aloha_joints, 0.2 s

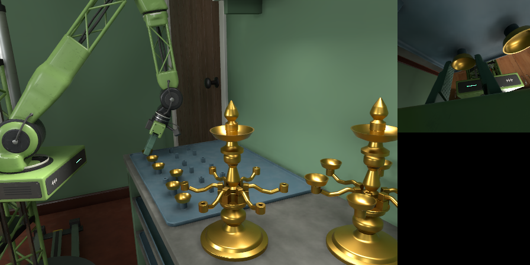R joints -19 35 138 9 35 3, 454 160 790, -46 -7 -88, 14 -99 0, 44. Torso joints 538. Base. Camera 704 -1009 1170, -3 97 -25, 100 2 -5
[-0.336, 0.615, 2.408, 0.156, 0.605, 0.047, 0.42, 0.538, 0.000, 0.000, 0.000]

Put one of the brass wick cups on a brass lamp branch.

[-0.335, 0.590, 2.401, 0.148, 0.636, 0.055, 0.31, 0.538, 0.000, 0.000, 0.000]
